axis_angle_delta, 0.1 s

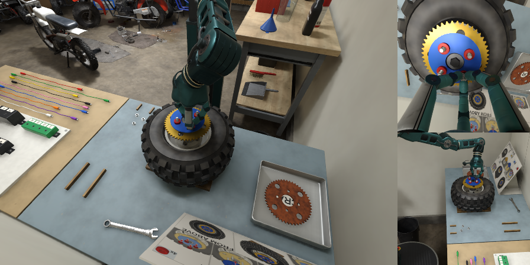R 594 78 218, 0 0 -100, 42 91 0, 7, tips 0 -12 151, 10 6 152, -11 6 151. Base. Camera 954 175 615, -63 -13 -77, -22 98 1

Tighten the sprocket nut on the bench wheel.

position: 0.0 0.0 0.2; rotation: 0.41 -0.77 0.49 0.1; gripper: 0.4; thumb: 0.0 1.8 -1.0; index: -2.2 -1.3 -1.6; middle: 2.1 -1.2 -1.5
base: 0.0 0.0 0.0
